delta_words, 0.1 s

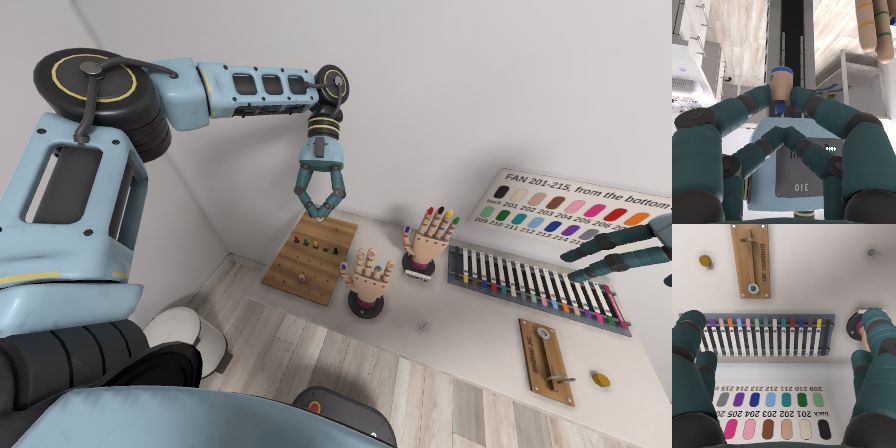R 430 300 159, 0 100 0, -94 0 33, 112, tips 19 -66 131, 19 66 131, -19 66 131, -19 -66 131. L -33 303 300, -6 70 -71, 100 1 -8, 8, tips 18 10 129, 19 -15 130, -19 -4 130, -19 4 130. Base. Camera 616, 0 75 66, 100 0 0

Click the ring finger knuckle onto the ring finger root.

R right 0 L right 42 up 37 near 16 tipnear 1 ccw 23 tipleft 1 close 8t500466476i500548455m500543453r500457453 B500500500
